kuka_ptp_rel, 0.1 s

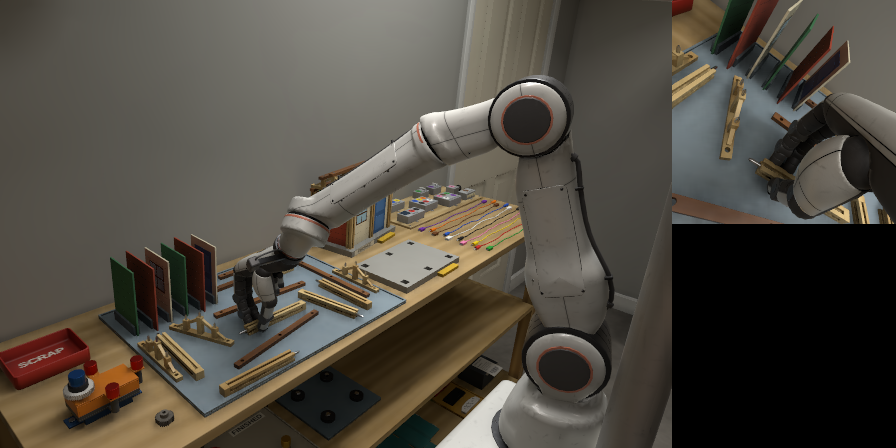R joints -16 11 117 -41 23 44, 628 143 29, -1 0 -100, 100 -5 -1, 12, tips 21 50 176, 33 84 178, 9 84 177, -14 58 83, -30 58 75. Torso joints 468. Base. Camera -113 726 616, 63 -69 -36, -73 -68 4

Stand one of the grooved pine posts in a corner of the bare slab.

PTP_REL {A1 0.00, A2 -0.49, A3 -0.26, A4 0.94, A5 0.72, A6 -1.38}
GRIP(0.0)
